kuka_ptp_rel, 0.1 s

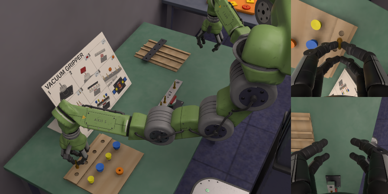R joints 46 -33 92 44 133 130 -90, 347 -468 149, 0 0 -100, -100 4 0, 47, tips 18 -32 146, 18 31 146, -18 31 146, -18 -32 146. L joints 15 24 31 41 40 -118 -139, 600 339 86, 1 0 -100, 96 29 1, 3, tips 18 9 146, 18 -9 146, -18 -4 146, -18 7 145. Torso joints 795. Base. Camera 70 877 1130, 30 -64 -71, -91 -42 0

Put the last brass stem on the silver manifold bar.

R: GRIP(47.1)
L: PTP_REL {A1 -1.64, A2 -3.10, A3 2.85, A4 1.68, A5 1.16, A6 -2.10, A7 2.48}
L: GRIP(0.0)
